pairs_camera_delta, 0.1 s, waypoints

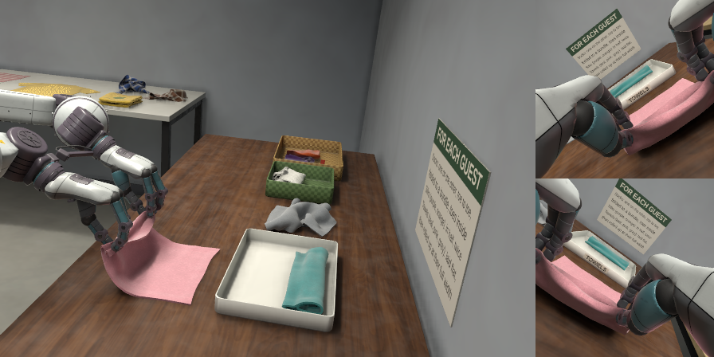R -323 130 1049, 24 93 27, 97 -20 -16, 1, tips 23 47 153, 29 69 154, 6 68 154. L -294 76 1216, 23 93 27, -95 15 28, 0, tips 22 -48 152, 30 -69 155, 6 -67 154. Base. Camera 1402, 9 -94 -33

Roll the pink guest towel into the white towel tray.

R: position x=-27 y=+20 z=+12 rotation rx=+0.0 ry=+0.3 rz=-0.7 grip=-1 thumb thumb_x=+0 thumb_y=+10 thumb_z=-4 index index_x=+0 index_y=-8 index_z=-3 middle middle_x=+0 middle_y=-3 middle_z=-1 | L: position x=-22 y=+17 z=+6 rotation rx=-0.2 ry=+0.3 rz=-0.9 thumb thumb_x=+0 thumb_y=-10 thumb_z=-3 index index_x=-1 index_y=+8 index_z=-3 middle middle_x=+0 middle_y=+3 middle_z=-2 | base forward=+1 left=+0 turn_left=+0.0
